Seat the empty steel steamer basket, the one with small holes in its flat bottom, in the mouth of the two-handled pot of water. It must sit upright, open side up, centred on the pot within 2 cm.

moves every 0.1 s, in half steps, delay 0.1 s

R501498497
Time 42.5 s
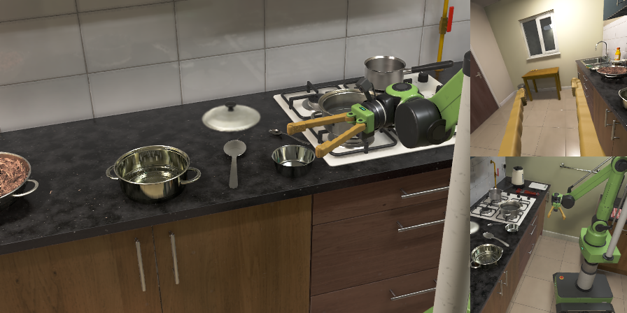C530 R524671559412507454454498589096e616579490

R494502510499502498500
R480508526499506498493
R464518548497510495500
R452524565497514490493
R444530576496520488500
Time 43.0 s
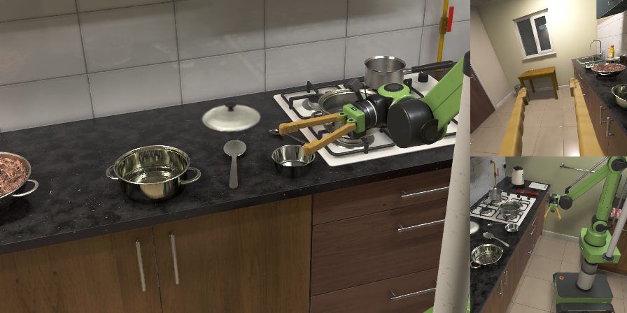C530 R517674569409510459459501591085e613579499

R441532582495526487495
R439534583494528483500
R438534585493532481494
R437534584494534480500
R441534582495534482495
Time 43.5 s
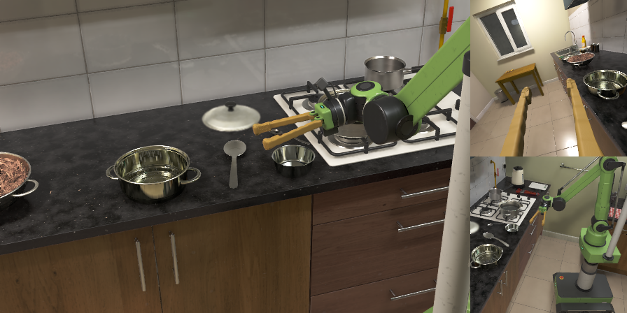C530 R498685593404523485487512598073e607580510

R444534580494534483500
R444534580493534481495
R445532577494534480500
R443536578494534480495
R444536580493534481500
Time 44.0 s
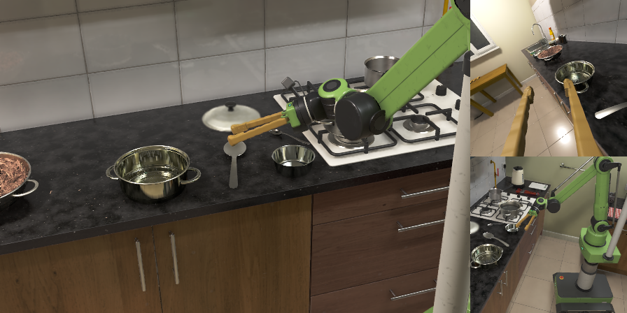C530 R482695615409539510518518597062e600582517

R442538581493534481495
R442538584495532482500
R441538582495530482494
R442540581495528485500
R442540581495524487495
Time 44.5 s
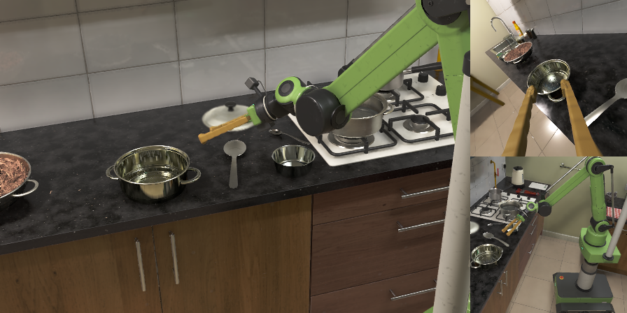C530 R466707637421553530546518587051e588587529

R445538577497520490500
R448536569498514492500
R458530558
R469522545
R482510527
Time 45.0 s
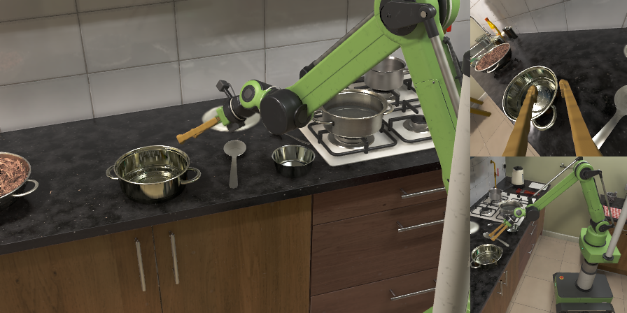C530 R454715652426558535553517583048e575595542

R494502510500502500497
R500498500
hold
hold
hold
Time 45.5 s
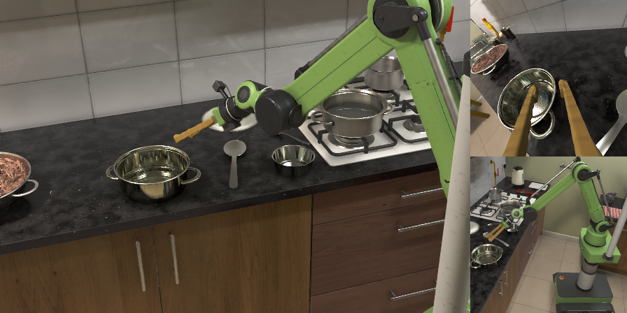C530 R453716654427558536554517582045e574596543

hold
hold
hold
R503494496
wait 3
R487510505
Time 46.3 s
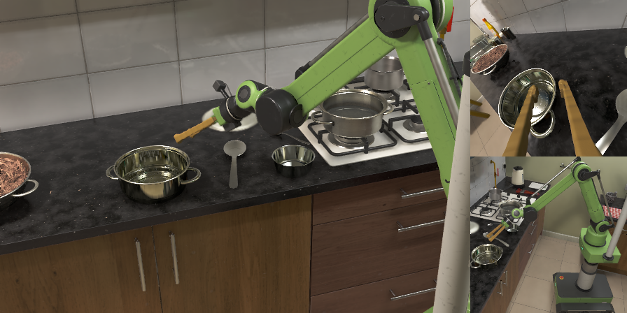C530 R453715654427558536554517582045e574596543

R472524512
R463538516
R465544515
R468546512
R472546512
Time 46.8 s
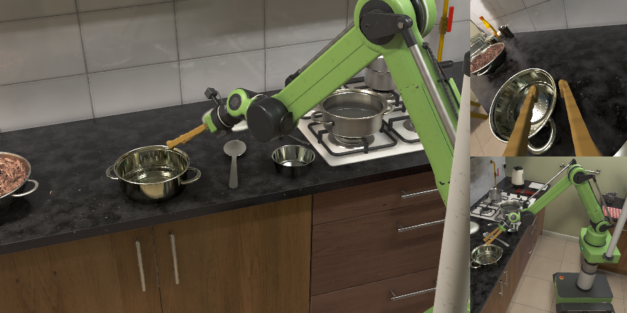C530 R444726658426558536554517583045e566603550

R480540510
R486534507
R488526504
R494518501
hold
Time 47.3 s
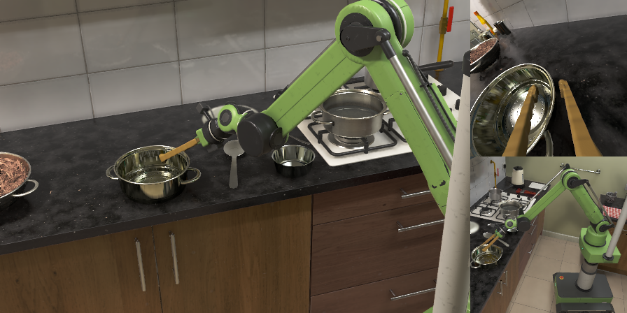C530 R440734660426557536554517583045e560610556

R500500500
R501496497500500500460
R499498498500500500460
R501496497500500500460
hold
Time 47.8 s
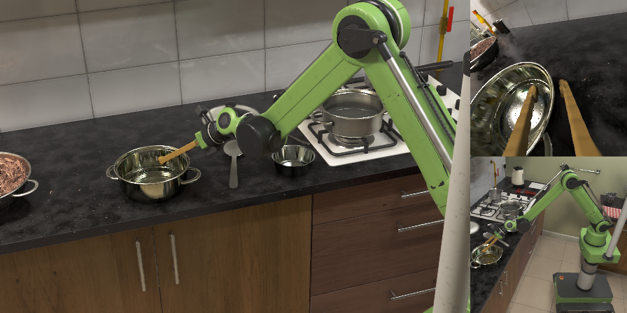C530 R440735660427558536554517583040e560610556

R502498499500500500460
hold
hold
hold
hold
